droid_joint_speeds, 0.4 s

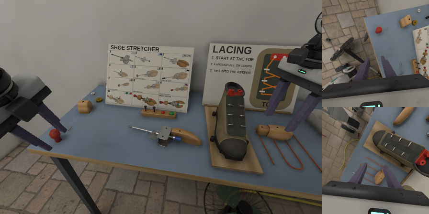R joints 128 45 -124 80 -63 89 -80, 514 -324 144, 0 0 -100, 96 29 0, 62. L joints 110 74 -86 127 93 -97 -51, 401 313 137, 29 4 -96, 93 -25 28, 44. Torso joints 240. Base. Head 4 36. Camera 157 6 426, 81 6 -58, 8 -100 0

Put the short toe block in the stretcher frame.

[-0.52, -0.03, 0.07, -0.84, -0.14, -0.09, 0.00, 0.51, 0.04, 0.25, 0.06, 0.12, -0.09, -0.11, -0.16, 0.66, 0.000, 0.000, 0.000, 0.000, 0.00, 0.00]
